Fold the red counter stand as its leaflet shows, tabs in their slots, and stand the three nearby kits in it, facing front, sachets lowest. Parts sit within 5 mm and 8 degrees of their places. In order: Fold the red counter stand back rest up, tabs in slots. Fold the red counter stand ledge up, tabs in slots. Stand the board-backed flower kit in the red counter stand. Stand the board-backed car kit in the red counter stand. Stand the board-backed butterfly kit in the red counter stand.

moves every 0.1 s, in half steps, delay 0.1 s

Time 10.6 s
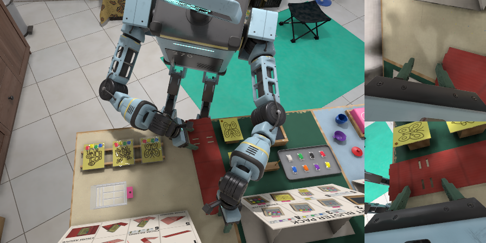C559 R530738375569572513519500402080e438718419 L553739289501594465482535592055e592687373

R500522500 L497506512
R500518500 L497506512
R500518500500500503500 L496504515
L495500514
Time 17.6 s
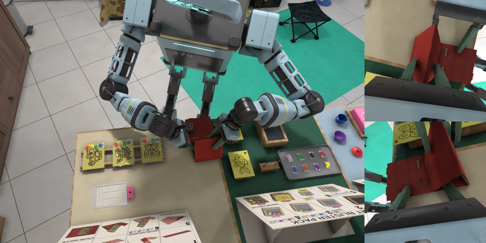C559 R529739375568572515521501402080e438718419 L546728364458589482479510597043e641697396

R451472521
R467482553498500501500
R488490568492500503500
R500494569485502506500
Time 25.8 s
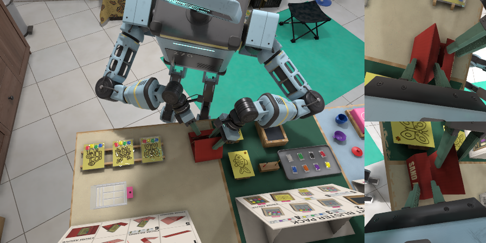C559 R533732380554580472518456412029e436715418 L546728364458589482480510597043e641697396

R499524498534500505500
R499522506531500505500
R498520511526500506500
R497516517522500506500
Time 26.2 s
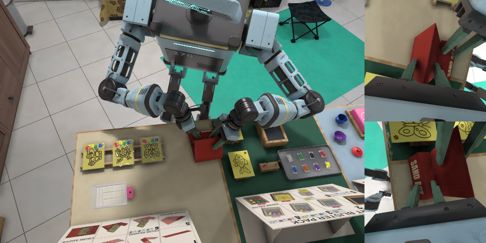C559 R533735380550586491520478404030e439714415 L546728364458589482480510597043e641697396

R497514520521500505500
R496512515
hold
hold
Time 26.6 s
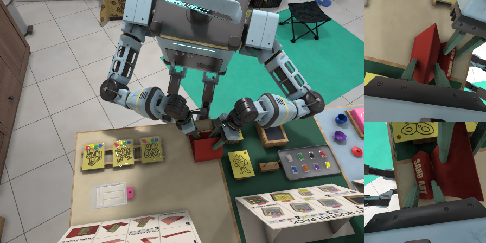C559 R533736382549587498520487403031e440714415 L546728364457589482480510597043e641697396

hold
R498512511511500505477
R497512512516500505500
hold
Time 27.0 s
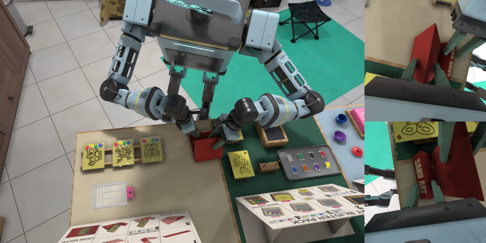C559 R533735382548588500520489403020e441713414 L546728364457589483481510598043e641697396

R498520511510500503500
hold
hold
hold
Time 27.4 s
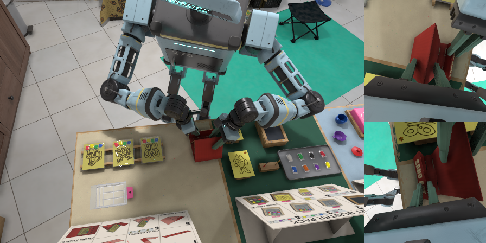C559 R532735383548588503520492402013e441713414 L546728364457589483481510598043e641697396

R497520507505498504504
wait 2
R497514507505500504540 L500518500503498498531
R497510507505500504540 L500514500
R501494504503500500540 L499500498
R500490507500500500540 L500488500
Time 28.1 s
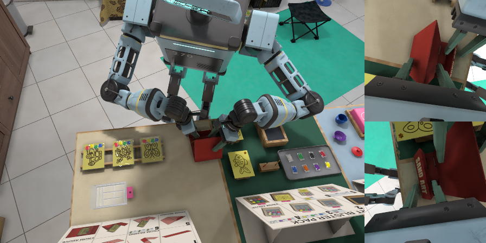C559 R532737383547588505520494402042e441713414 L546730364458589484480509598066e640698396

R499488508500500500540 L500488500
R496482508500500500536 L503482500
R490450510501504502500 L516454505
R481424508504510505500 L533426511500498500500
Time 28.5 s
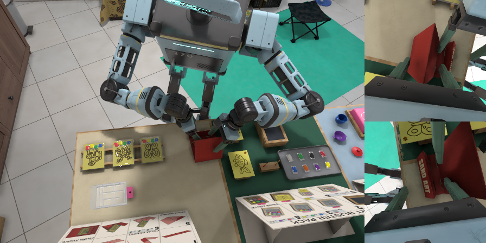C559 R532734385547588505520494402099e441712414 L546727364458589484480509598074e640697395

R465438496509520509500 L543424511502486499500
R450470482511530512500e482482496 L545438507503474498500
R441492473512534513500 L540456501506468498500e521466509
R441498473512534513500 L533472498506466498500
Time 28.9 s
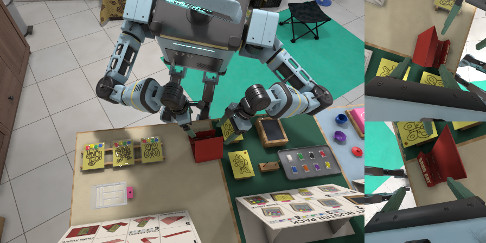C559 R523721383541591502503501400106e437705411 L555710367461590479467508594074e647687397

R441498473511534515500e464466499 L532482497504466499500
R440496475511534515500e462458498 L529486496504466499500
R440496475511532515500e466462500 L529488496504466499500
R440498475511534515500e466458500 L528490494504464499500
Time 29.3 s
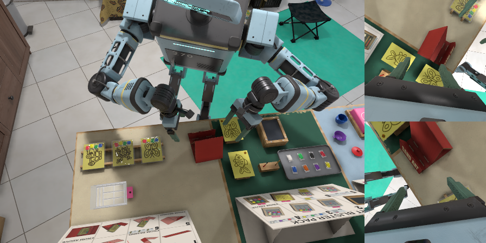C559 R511721378532595501480508402106e431700411 L561707366467591474447505585074e649684399

R441500473512534513500e471464501 L529492496504464499500
R441500473512534513500e474464502 L528490497504464499500
R441502476511532515500e475462503 L528492497506466498500
R440502475511534515500e480468502 L526492496506466498500
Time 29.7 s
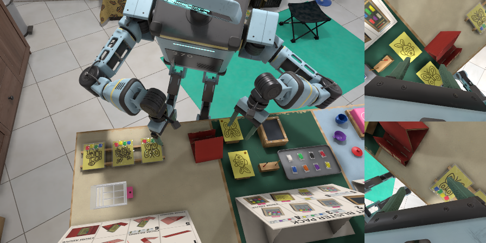C559 R499721372523597503455513412106e425692411 L568704365475592469426502567074e651682400

R442504475509534513500e484474502 L526492496504466499500
R441508473511534515500e484468502 L529492496503464498500
R441506473511534515500e488470501 L530490498503464498500
R441508473511534515500e493478500 L528492497504466499500
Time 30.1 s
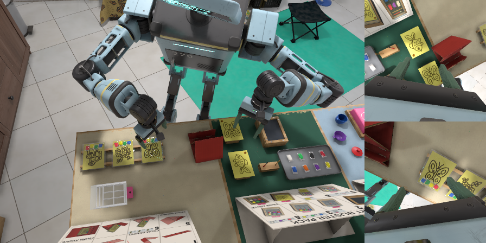C559 R486722367513599506433514427106e421685411 L574702365484593468411500546074e652681401

R441512476511532515500e494474499 L528492497504466499500
R441512473511532515500e496472498 L528490497506464498500
R441512473509534513500 L529492499506464498500e503482500
R442516475512534513500 L526494498504468499500e506474505
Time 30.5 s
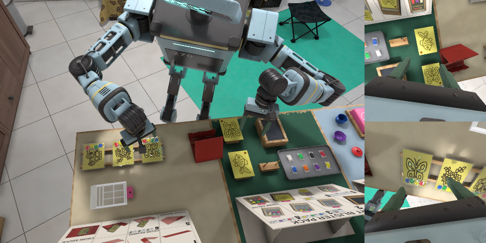C559 R472725360504599514414510450106e420679411 L581700364494595468402500517074e652678401

R442516475511532515500e510480490 L516494498502480499500
R445516475511532515500e510478493
R448512476509532513500
R453512480508528511500
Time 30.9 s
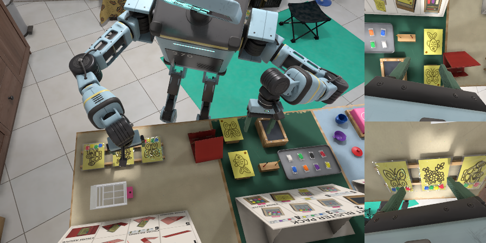C559 R461728355498598521404505471106e421676410 L583699364498595469400500505074e653676401

R473508487505516506500
R489502495
hold
hold
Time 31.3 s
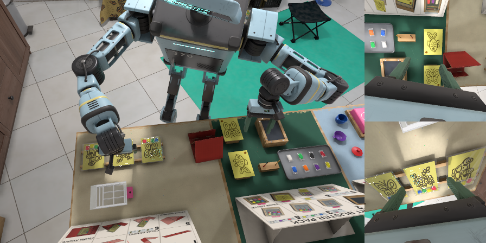C559 R455730352497597526401501484106e424676408 L583699364499595469400500505074e653676401

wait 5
R501500502
hold
hold
hold
R506526501
